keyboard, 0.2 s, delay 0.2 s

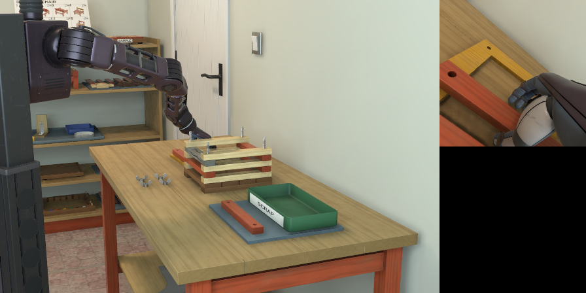R -71 516 2102, 0 100 9, 93 -3 37, 46, tips 12 10 105, 18 68 106, 3 69 106, -11 69 102, -23 71 92. Base. Camera 544, 0 23 97, 100 1 0

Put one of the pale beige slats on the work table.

> r12
